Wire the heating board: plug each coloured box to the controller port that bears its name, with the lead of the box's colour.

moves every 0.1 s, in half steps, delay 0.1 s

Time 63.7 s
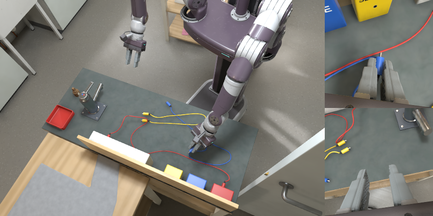C563 R438748431471576442411500545034e471637472 L509778330458585468439500579013e558673384

L531502446495462505500
L529502446493462504500
L525502447493462504500
L520504454493466504500
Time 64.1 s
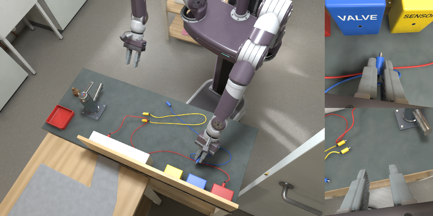C563 R438748431471576442411500545034e471637472 L515778318466582454420500560013e560678384

L514506464493472504500
L509504475495480503500
L503502485496486501500
L501500494498492500500
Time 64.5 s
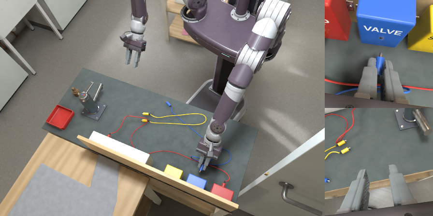C563 R437748431471576442411500545034e471637472 L517780311474580446410500544013e560684384

hold
L500498502
hold
hold
L499502494498500500500
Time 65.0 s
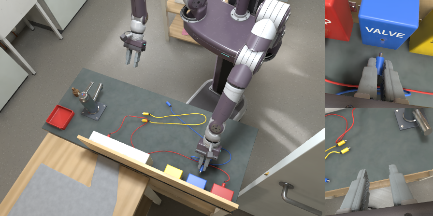C563 R438748431471576442411500545034e471637472 L517780311475579444409500542013e560685384

L495506485
L494506481
L494502483
L495498487
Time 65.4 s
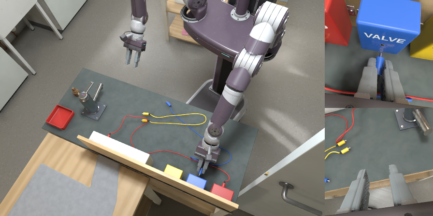C563 R437748431471576442411500545034e471637472 L516781307475579444409501542013e559687382

L497496488
L498498490
L496498491
L496498491
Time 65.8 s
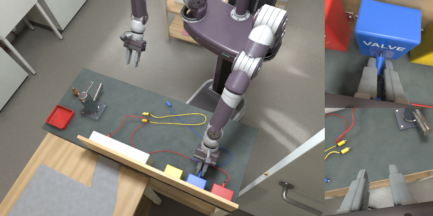C563 R438748431471576442411500545034e471637472 L514781305475579444409501542013e557687379

L497498488
L495498485
L494498483498500502500
L493498479
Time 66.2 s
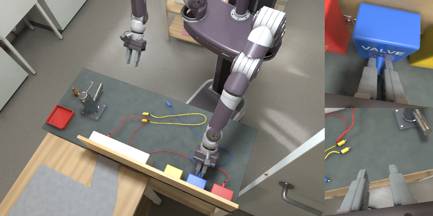C563 R438747432471576442411500545034e470637472 L514781304475579444409501542013e556687377

L492498475
L493496479
L493492479
hold
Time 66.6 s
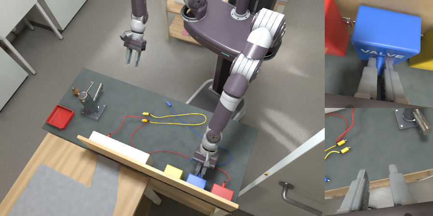C563 R438747432471576441411500545034e470637472 L513781303475580445409500542013e555686375

L494492481
L497494488
L501496496
L504496501
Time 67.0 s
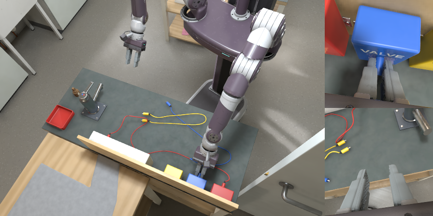C563 R437748431471576442411500545034e471637472 L513781303474579445409500542013e555686375

L505496505
hold
hold
L502498502500500500517
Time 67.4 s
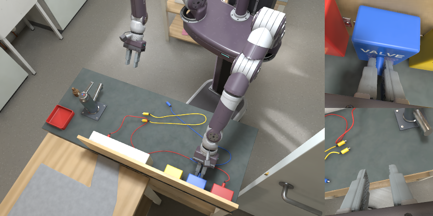C563 R437748431471576442411500545034e471637472 L513781303474578444409500542013e557688378

L502498502498500500521
L504492507
L508484517
L512476524
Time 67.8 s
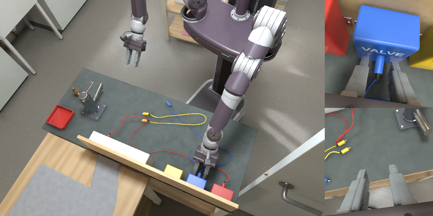C563 R438748431471576442411500545034e471637472 L514780304474578443409500542034e557688379

L515472531
L517466537
L517466539502502500511
L504478534504508499500
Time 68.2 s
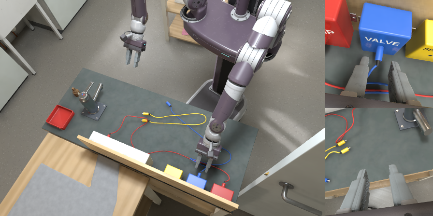C563 R438748431471576442411500545034e471637472 L517774310474578443409500542036e560683385

L484494528503514497500
L463502537505524497500
L446506553507530496500
L438504563507534496500
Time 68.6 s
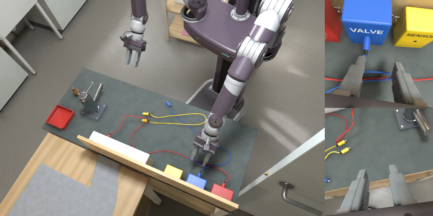C563 R437748431471576442411500545034e471637472 L512773318468580449415500553045e560677386

L431504569505536497500
L428504572503538497500
L426508574503538497500
L425508574502538500500
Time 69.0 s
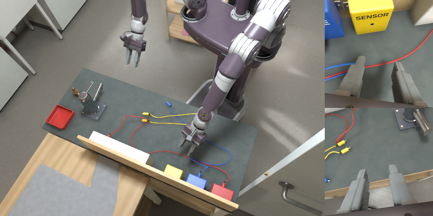C563 R438748431471576442411500545034e471637472 L497774332459583461432501573045e553674387

L425508574500538502500
L425506574498538502500
L425506574499540504500
L424506572498538509500
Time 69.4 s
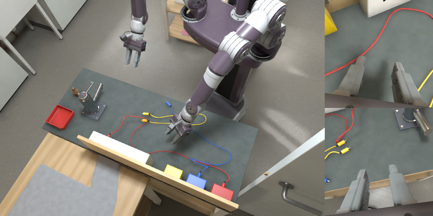C563 R437748431471576442411500545034e471637472 L481776347450583473454501589045e546675391

L426506572498538511500
L428508572499536513500
L431508569497536513500
L433510566497536515500
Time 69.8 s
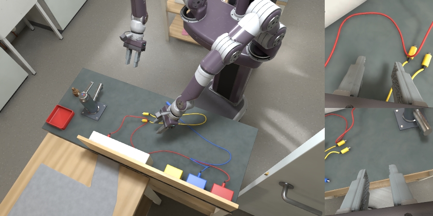C563 R437748431471576442411500545034e471637472 L465778362439579487479500598045e541681395

L436510564500536516500
L448512553500532516500
L460512542501526514500
L475512526501520512500
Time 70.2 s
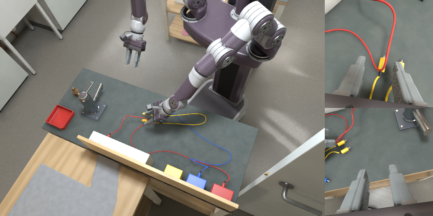C563 R437748431471576442411500545034e471637472 L453782374431572502503500600045e537690397

L489510515500514508500
hold
L500500502501502504500
L502498500
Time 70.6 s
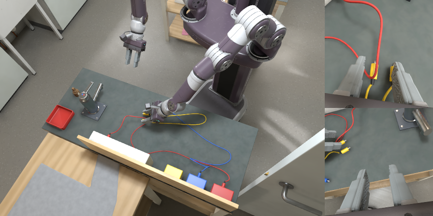C563 R437748431471576442411500545034e471637472 L450784377428569508511500599045e536696397

hold
L502496500500500500500
L502498500
L502498498500500500460
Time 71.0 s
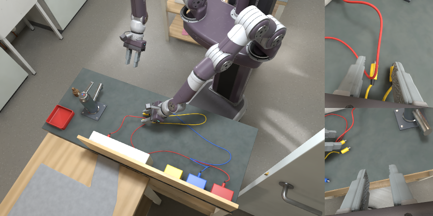C563 R437748431471576442411500545034e471637472 L450784377428568509512500599045e536696397

L503498495500500500460
L503498493500500500464
hold
L503498493
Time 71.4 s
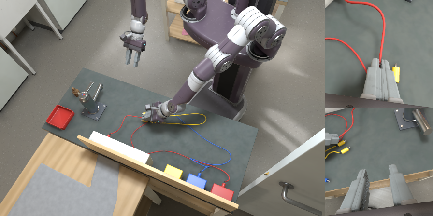C563 R437748431471576442411500545034e471637472 L450784376428568508512500599003e536696396

L500494484
L497492468
L496494454
L494500448
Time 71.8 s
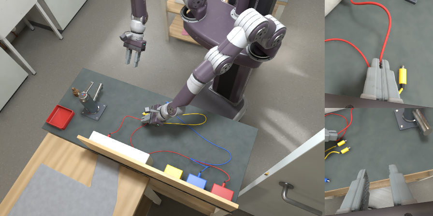C563 R437748431471576442411500545034e471637472 L449783371428568509512500599003e535696394

L495502452
L498502464
L499500478
L500500490500500500523
